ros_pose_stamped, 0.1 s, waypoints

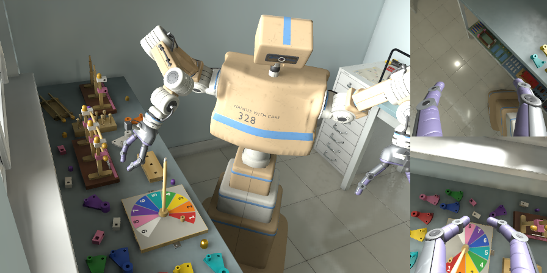R 509 -383 265, 41 -37 -84, -66 -75 1, 31, tips 0 -24 146, 0 23 146. L 499 378 362, 37 0 -93, 0 -100 0, 126, tips 0 75 146, 0 -74 147. Base. Camera 1356 24 1051, -80 -16 -58, -25 96 9
right_pose: {position: {x: 0.5088, y: -0.3830, z: 0.2646}, orientation: {x: 0.896, y: -0.338, z: 0.266, w: 0.107}}
right_gripper: {position: 0.0311}
right_thumb: {thumb_x: 0.0000, thumb_y: -0.0245, thumb_z: 0.1457}
right_index: {index_x: 0.0000, index_y: 0.0233, index_z: 0.1462}
left_pose: {position: {x: 0.4995, y: 0.3777, z: 0.3618}, orientation: {x: 0.982, y: 0.000, z: 0.190, w: 0.000}}
left_gripper: {position: 0.1261}
left_thumb: {thumb_x: 0.0000, thumb_y: 0.0746, thumb_z: 0.1460}
left_index: {index_x: 0.0000, index_y: -0.0740, index_z: 0.1466}
base: {forward: 0.0000, left: 0.0000, turn_left: 0.000}

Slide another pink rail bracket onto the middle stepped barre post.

right_pose: {position: {x: 0.5454, y: -0.4044, z: 0.2046}, orientation: {x: 0.940, y: -0.207, z: 0.264, w: 0.060}}
right_gripper: {position: 0.0350}
right_thumb: {thumb_x: 0.0000, thumb_y: -0.0257, thumb_z: 0.1457}
right_index: {index_x: 0.0000, index_y: 0.0252, index_z: 0.1462}
left_pose: {position: {x: 0.4989, y: 0.3775, z: 0.3627}, orientation: {x: 0.982, y: -0.001, z: 0.187, w: -0.003}}
base: {forward: 0.0000, left: 0.0001, turn_left: 0.000}
